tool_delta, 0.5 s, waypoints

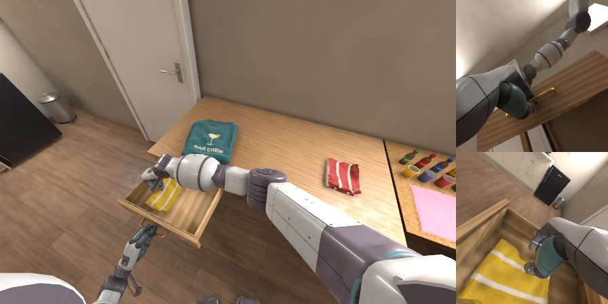R -387 805 459, 0 100 0, -92 0 40, 35, tips 21 30 153, 30 86 155, 6 86 154. L -351 829 243, 40 25 88, -10 97 -23, 0, tips 21 -49 152, 28 -61 153, 7 -59 151. Base. Head 0 49. Camera 1546, 0 75 66, 100 0 0

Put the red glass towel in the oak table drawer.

R498453379500500500499t500500500i500501500m500500500 L499499498499500500501t504472488i501514494m500502499 B500500500
